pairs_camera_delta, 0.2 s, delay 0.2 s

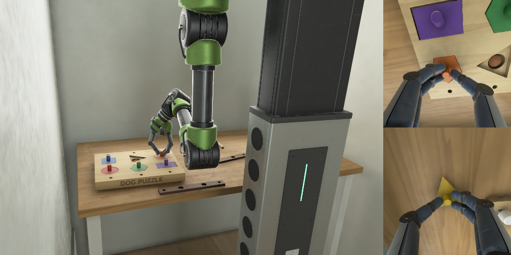R 427 45 1638, -3 95 31, 35 30 -89, 14, tips 0 -16 145, 12 15 146, -12 15 146. L -129 101 1305, -2 95 31, -100 0 -7, 9, tips 0 14 145, 12 -12 147, -12 -12 146. Base. Camera 563, 4 -95 -31

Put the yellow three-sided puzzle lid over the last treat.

R: position x=+0 y=+0 z=+0 grip=-8 thumb thumb_x=+0 thumb_y=+1 thumb_z=+0 index index_x=+0 index_y=-2 index_z=+1 middle middle_x=+0 middle_y=-6 middle_z=+0 | L: position x=-14 y=-30 z=-24 grip=+9 thumb thumb_x=+0 thumb_y=+4 thumb_z=+0 index index_x=+0 index_y=-6 index_z=+0 middle middle_x=+0 middle_y=-5 middle_z=+0 | base forward=+0 left=+0 turn_left=+0.0
